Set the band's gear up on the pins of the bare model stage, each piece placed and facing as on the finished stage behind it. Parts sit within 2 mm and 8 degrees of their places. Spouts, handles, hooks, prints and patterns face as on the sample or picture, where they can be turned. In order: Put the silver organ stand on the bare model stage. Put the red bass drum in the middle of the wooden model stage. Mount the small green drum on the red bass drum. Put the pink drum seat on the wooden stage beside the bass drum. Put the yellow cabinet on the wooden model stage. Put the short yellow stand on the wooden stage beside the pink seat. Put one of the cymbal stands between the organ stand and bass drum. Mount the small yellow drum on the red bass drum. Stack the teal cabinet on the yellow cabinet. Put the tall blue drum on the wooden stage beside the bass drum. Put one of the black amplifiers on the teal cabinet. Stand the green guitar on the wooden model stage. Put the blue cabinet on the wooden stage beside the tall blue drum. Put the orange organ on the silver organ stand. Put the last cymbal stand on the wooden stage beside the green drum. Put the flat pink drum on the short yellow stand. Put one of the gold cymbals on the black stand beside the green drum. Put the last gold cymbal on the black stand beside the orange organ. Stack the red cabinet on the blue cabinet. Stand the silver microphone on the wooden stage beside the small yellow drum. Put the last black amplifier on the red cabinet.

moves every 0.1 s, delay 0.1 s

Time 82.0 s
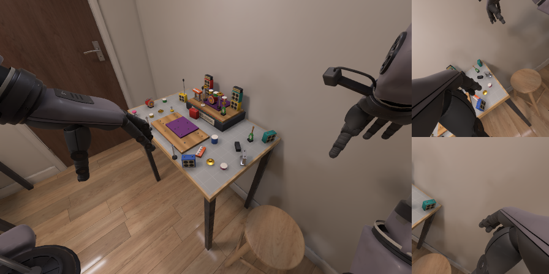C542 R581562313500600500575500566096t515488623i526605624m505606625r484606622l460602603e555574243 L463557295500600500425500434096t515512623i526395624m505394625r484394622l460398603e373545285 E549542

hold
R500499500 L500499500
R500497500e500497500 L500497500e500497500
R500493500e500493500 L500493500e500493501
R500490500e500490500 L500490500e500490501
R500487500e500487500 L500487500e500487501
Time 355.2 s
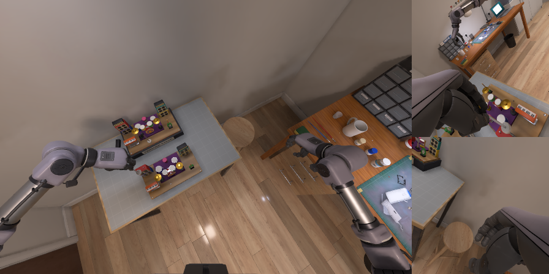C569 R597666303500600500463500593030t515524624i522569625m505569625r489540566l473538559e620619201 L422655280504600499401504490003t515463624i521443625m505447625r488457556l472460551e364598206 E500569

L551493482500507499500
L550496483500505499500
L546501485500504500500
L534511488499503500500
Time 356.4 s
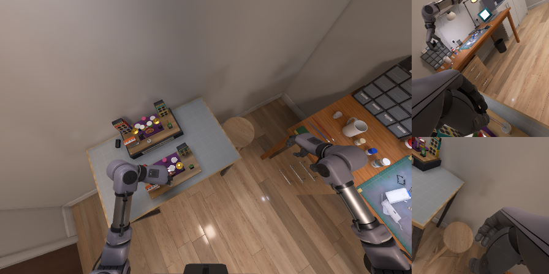C569 R597666303500600500463500593030t515524624i522569625m505569625r489540566l473538559e620619201 L452685269505600498400505501003t515463624i521443625m505447625r488457556l472460551e427647195 E500569

hold
hold
Lt500490497i499507498
hold
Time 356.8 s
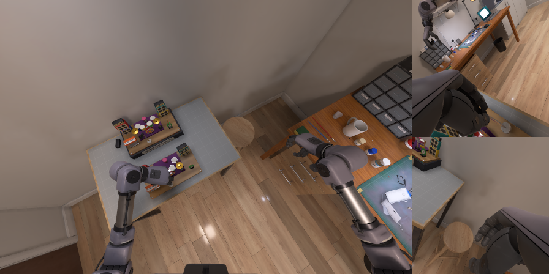C569 R597666303500600500463500593030t515524624i522569625m505569625r489540566l473538559e620619201 L452687269505600498400505501003t515463624i521443625m505447625r488457556l472460551e429647194 E500569

L499500500502500501500
L499501500503500502500
L499503500
L500504500
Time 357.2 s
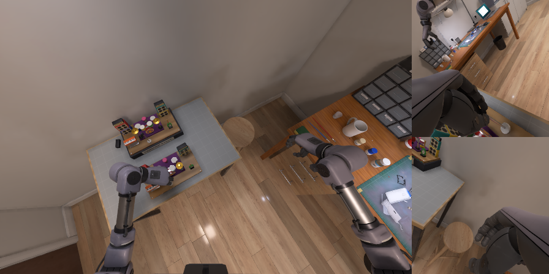C569 R597666303500600500463500593030t515524624i522569625m505569625r489540566l473538559e620619201 L451688269503600501400503501003t515464624i521444625m505447625r488457556l472460551e429647193 E500569

L500504500
L500504500
L500500500
hold
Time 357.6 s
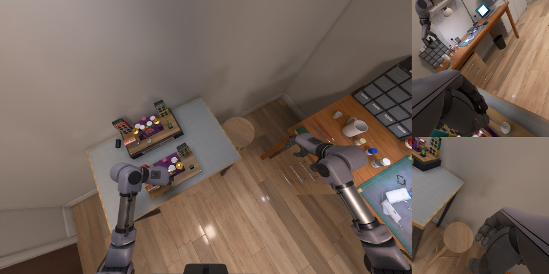C569 R597666303500600500463500593030t515524624i522569625m505569625r489540566l473538559e620619201 L451689270503600501400503501003t515464624i521444625m505447625r488457556l472460551e430647193 E500569

hold
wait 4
L500501500
L500502500
L500503500
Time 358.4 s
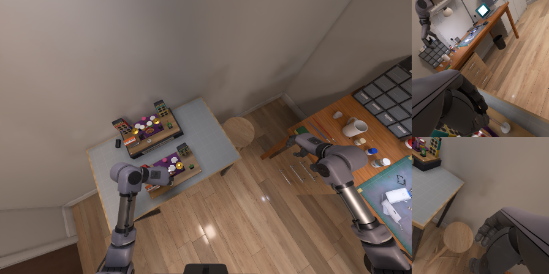C569 R597666303500600500463500593030t515524624i522569625m505569625r489540566l473538559e620619201 L451689270503600501400503501003t515464624i521444625m505447625r488457556l472460551e430647193 E500569

L500504500
hold
hold
hold
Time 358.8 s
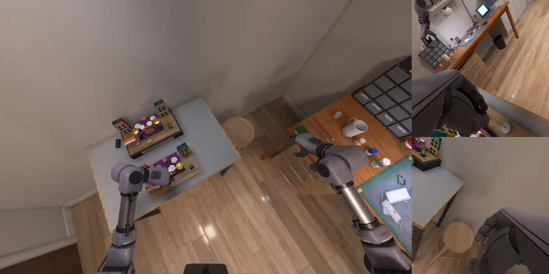C569 R597666303500600500463500593030t515524624i522569625m505569625r489540566l473538559e620619201 L451690270503600501400503501003t515464624i521444625m505447625r488457556l472460551e430647193 E500569

Lt500495499i500503499m500502499
Lt500501500i500499500m500499500
hold
hold
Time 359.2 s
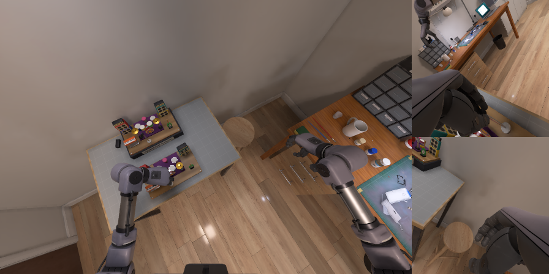C569 R597666303500600500463500593030t515524624i522569625m505569625r489540566l473538559e620619201 L451690270503600501400503501006t515465624i521443625m505446625r488457556l472460551e430647193 E500569

Lt500501500i500499500m500499500
Lt500502500i500498500m500498500
Lt500505500i501494500m500493500r500500501l500500501
Lt500508500i501492500m500488500r500502505l500501504
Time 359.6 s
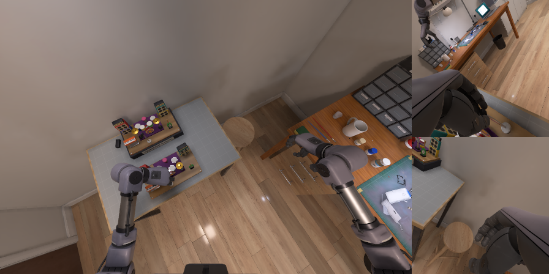C569 R597666303500600500463500593030t515524624i522569625m505569625r489540566l473538559e620619201 L451690270503600501400503501009t515467624i522441625m505444625r488457556l472460551e430647193 E500569

Lt500509500i501491500m500488500r500503506l500501504
Lt500505500m500493500r500502507l500501505
Ll500501504
Lr500500503l500501504
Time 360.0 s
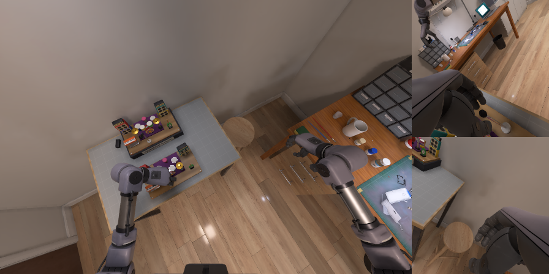C569 R597666303500600500463500593030t515524624i522569625m505569625r489540566l473538559e620619201 L451690270503600501400503501029t515475624i522431625m505431625r489460564l473462556e430647193 E500569

hold
Lr500500501
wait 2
L497489502500498500500
L492479505500495500500t500502500i500498500m500498500
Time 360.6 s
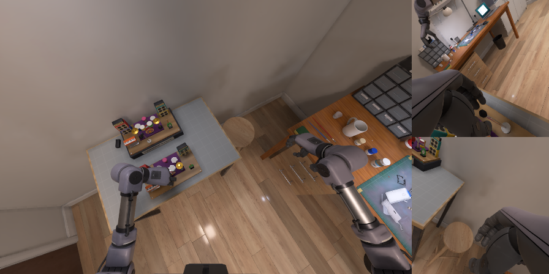C569 R597666303500600500463500593030t515524624i522569625m505569625r489540566l473538559e620619201 L451690270503600501400503501029t515476624i522431625m505431625r489460566l473462560e430647193 E500569

L479477514500488500500t500505500i501495500m500494500
L467481523500481500500t500509500i501492500m500491500
L459487528500477500500t500510500i501490500m500490500
L456492530500475500500t500511500i501489500m500489500
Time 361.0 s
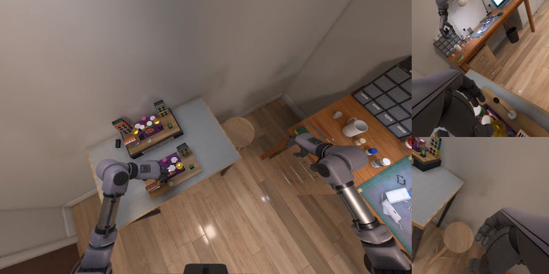C569 R597666303500600500463500593030t515524624i522569625m505569625r489540566l473538559e620619201 L441681277502600501402503480043t515482624i523424625m505424625r489460566l473462560e414643194 E500569

L456496531500474500500t500511500i501490500m500490500
L455496531500474501500
L455497531500474501500
L454497532500474501500
